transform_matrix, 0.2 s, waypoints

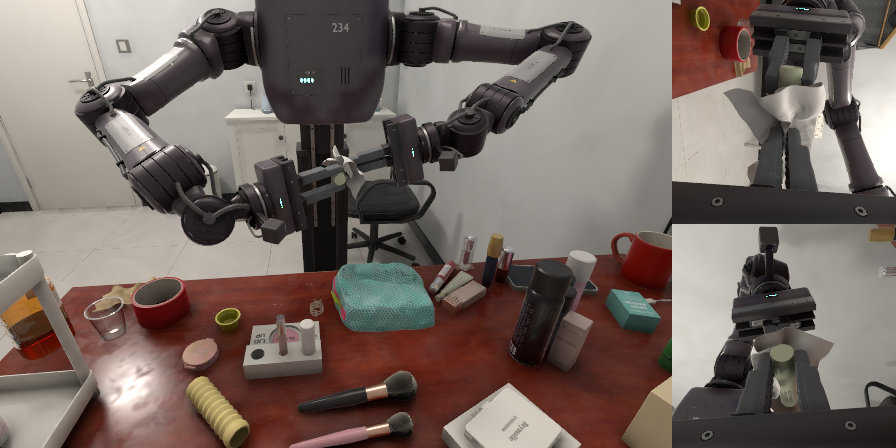R 438 -6 248, -43 90 13, 0 14 -99, 18. L 392 25 255, -1 -97 -25, 0 -25 97, 3. Base. Camera 960 -52 428, -89 8 -45, 9 100 -1
right matrix: 0.905 -0.003 -0.426 0.438 0.422 0.138 0.896 -0.006 0.057 -0.990 0.126 0.248; gripper: 0.018
left matrix: 1.000 0.004 -0.009 0.392 -0.008 -0.251 -0.968 0.025 -0.006 0.968 -0.251 0.255; gripper: 0.003
base: 0.000 0.000 0.000

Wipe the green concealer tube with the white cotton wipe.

right matrix: 0.905 -0.007 -0.426 0.433 0.421 0.162 0.892 -0.005 0.063 -0.987 0.149 0.249; gripper: 0.000
left matrix: 1.000 -0.002 -0.008 0.361 -0.008 -0.079 -0.997 0.027 0.002 0.997 -0.079 0.253; gripper: 0.006
